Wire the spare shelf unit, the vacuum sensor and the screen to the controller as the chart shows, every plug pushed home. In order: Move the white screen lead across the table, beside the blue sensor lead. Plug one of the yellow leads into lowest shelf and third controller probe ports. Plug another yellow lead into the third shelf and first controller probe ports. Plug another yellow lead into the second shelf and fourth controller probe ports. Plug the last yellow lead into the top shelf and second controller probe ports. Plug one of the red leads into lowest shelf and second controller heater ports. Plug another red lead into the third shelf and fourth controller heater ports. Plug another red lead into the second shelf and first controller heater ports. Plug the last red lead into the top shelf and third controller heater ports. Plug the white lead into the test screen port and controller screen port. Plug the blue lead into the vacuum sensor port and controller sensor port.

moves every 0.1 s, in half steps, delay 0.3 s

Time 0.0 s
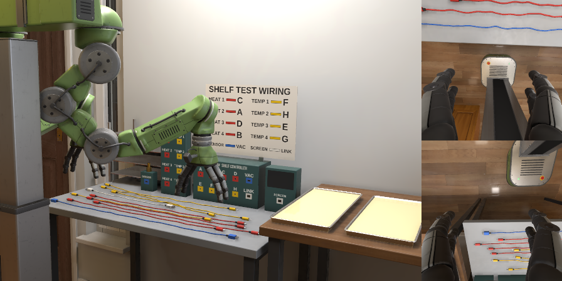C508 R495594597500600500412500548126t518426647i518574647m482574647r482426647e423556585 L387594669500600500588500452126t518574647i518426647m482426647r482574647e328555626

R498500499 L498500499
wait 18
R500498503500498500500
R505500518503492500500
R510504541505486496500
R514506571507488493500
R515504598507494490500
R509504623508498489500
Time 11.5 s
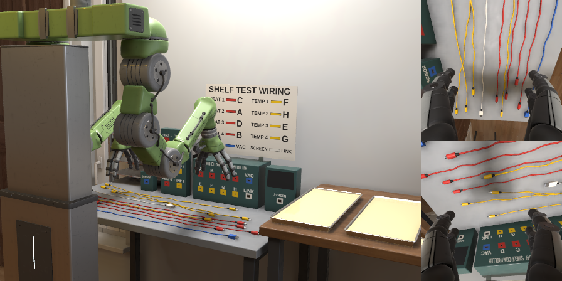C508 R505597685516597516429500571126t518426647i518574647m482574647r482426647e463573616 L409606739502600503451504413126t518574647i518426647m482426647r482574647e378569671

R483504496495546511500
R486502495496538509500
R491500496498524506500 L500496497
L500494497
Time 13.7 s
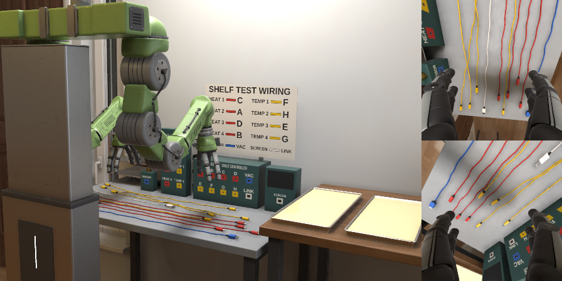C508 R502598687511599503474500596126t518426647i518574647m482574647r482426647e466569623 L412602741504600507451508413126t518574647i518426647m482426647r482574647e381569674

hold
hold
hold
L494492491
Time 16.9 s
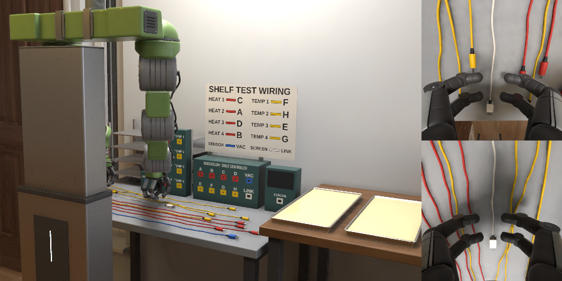C508 R447633724500600500552500585032t518475631i518522630m482522630r482478630e456577647 L380633768501600500448500415032t518526631i518478630m482478630r482522630e376575690

L502496497
L504496498
hold
hold
hold
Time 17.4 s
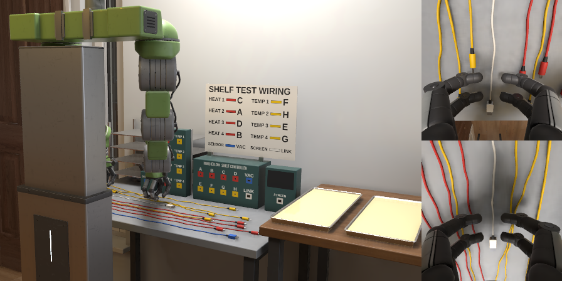C508 R447633724500600500552500585029t518477630i518522630m482522630r482478630e456577647 L380633768501600500448500415028t518522630i518478630m482478630r482522630e376575690

R519506487500498500500 L480506511
R536516476500496500500 L460512526500502503500
R541524473500494500500 L451516532
R535524478 L455518530
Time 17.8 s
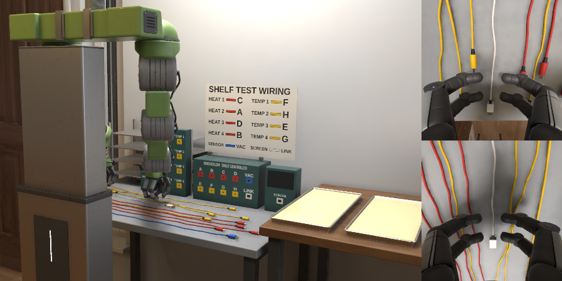C508 R447633724500600500552500585029t518478630i518522630m482522630r482478630e456577647 L380633768501600500447500415028t518522630i518478630m482478630r482522630e376575690

R522520486500498500500 L467520519
R510516492 L483518507
R502514497 L494516501
R501514496 L498514499
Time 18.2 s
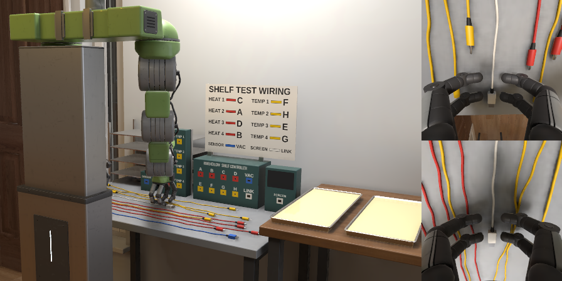C508 R454638719500600500550500587029t518478630i518522630m482522630r482478630e459579643 L371637774500600500447500415028t518522630i518478630m482478630r482522630e373573696

L502508497
hold
hold
R501500498t500502500i500497500m500497500r500503500 L500498497500502500500t500498500i500502500m500502500r500497500
